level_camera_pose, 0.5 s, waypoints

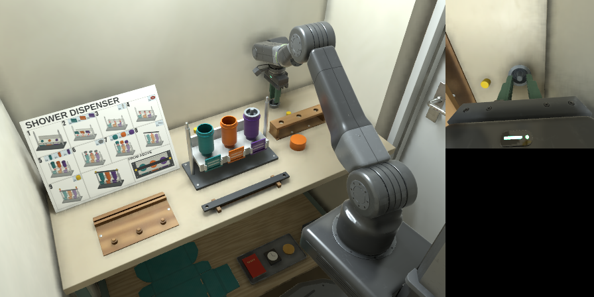R 188 864 1263, 0 100 0, -43 0 90, 27. Base. Camera 907, -2 67 74, 100 3 0
R547716566500600500457500590027 B500500500

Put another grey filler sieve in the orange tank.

R547719566500600500457500590000
